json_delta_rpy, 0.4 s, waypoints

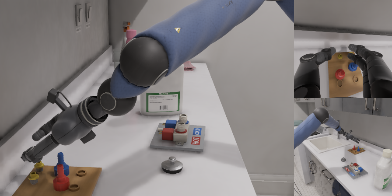R 1000 48 115, 82 -9 -57, 2 -98 20, 36, tips 0 -33 177, 15 25 178, -15 25 178. Base. Camera 506 694 469, 31 -90 -29, -94 -33 0

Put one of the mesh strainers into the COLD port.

{"arm": {"position": {"x": 29.9, "y": -1.6, "z": -2.5}, "rotation": {"roll": -7.4, "pitch": -1.6, "yaw": -2.8}, "grip": 0.14, "thumb": {"thumb_x": 0.0, "thumb_y": 12.4, "thumb_z": -2.3}, "index": {"index_x": 0.0, "index_y": -6.6, "index_z": -1.3}, "middle": {"middle_x": 0.0, "middle_y": -6.6, "middle_z": -1.3}}, "base": {"forward": 0.1, "left": 0.0, "turn_left": 0.0}}
